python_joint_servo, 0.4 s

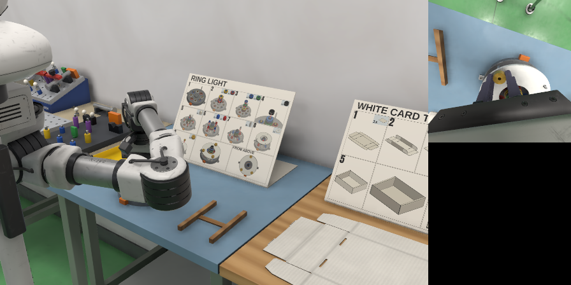R joints 78 88 -80 138 -84 98 -149, 558 -51 78, 1 0 -100, -49 87 0, 26. Torso joints 593. Base. Camera -219 -927 668, 72 58 -38, 62 -78 -2
arm.servo_j([1.355, 1.539, -1.399, 2.408, -1.470, 1.706, -2.601])
arm.gripper.move(0.026)
torso.move(0.593)
base.move(0.000, 0.000, 0.000)

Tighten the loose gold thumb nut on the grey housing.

arm.servo_j([1.359, 1.586, -1.418, 2.407, -1.453, 1.664, -1.800])
arm.gripper.move(0.000)
